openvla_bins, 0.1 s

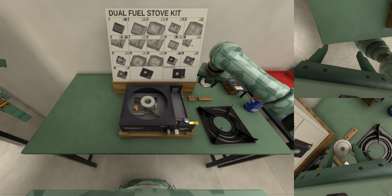R 309 -80 544, 23 31 92, 85 40 -35, 54. L -431 48 339, 0 65 76, 94 26 -23, 87. Base. Head 0 50. Camera 546, 0 -64 -76

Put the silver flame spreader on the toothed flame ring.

107 133 125 128 124 125 103 128 128 128 128 128 128 202 128 128 128 128 128
